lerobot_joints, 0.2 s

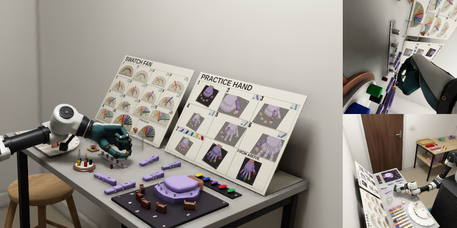R joints 11 3 90 -46 -47 -17, 536 -382 35, 18 -86 -48, 98 21 0, 0, tips 17 39 106, 19 54 108, 7 44 67, -10 41 60, -22 40 54. Torso joints 320. Base. Camera -200 -1371 509, 65 71 -26, 75 -66 5
{"j1.pos": 11.3, "j2.pos": 3.2, "j3.pos": 89.5, "j4.pos": -46.0, "j5.pos": -47.4, "j6.pos": -17.3, "grip.pos": 0, "thumb_x.pos": 17.4, "thumb_y.pos": 39.3, "thumb_z.pos": 106.3, "index_x.pos": 18.9, "index_y.pos": 53.5, "index_z.pos": 107.7, "middle_x.pos": 6.5, "middle_y.pos": 44.1, "middle_z.pos": 67.2, "ring_x.pos": -9.7, "ring_y.pos": 41.0, "ring_z.pos": 60.3, "little_x.pos": -21.6, "little_y.pos": 40.5, "little_z.pos": 54.2, "t1.pos": 320.3, "forward.pos": 0.0, "left.pos": 0.0, "turn_left.pos": 0.0}

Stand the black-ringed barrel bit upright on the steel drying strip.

{"j1.pos": 11.3, "j2.pos": 2.9, "j3.pos": 89.7, "j4.pos": -46.3, "j5.pos": -47.4, "j6.pos": -17.3, "grip.pos": 0, "thumb_x.pos": 17.5, "thumb_y.pos": 40.9, "thumb_z.pos": 105.7, "index_x.pos": 19.0, "index_y.pos": 51.4, "index_z.pos": 106.4, "middle_x.pos": 6.5, "middle_y.pos": 44.4, "middle_z.pos": 67.0, "ring_x.pos": -9.8, "ring_y.pos": 41.0, "ring_z.pos": 60.4, "little_x.pos": -20.8, "little_y.pos": 40.2, "little_z.pos": 53.4, "t1.pos": 320.3, "forward.pos": -0.1, "left.pos": 0.0, "turn_left.pos": 0.0}
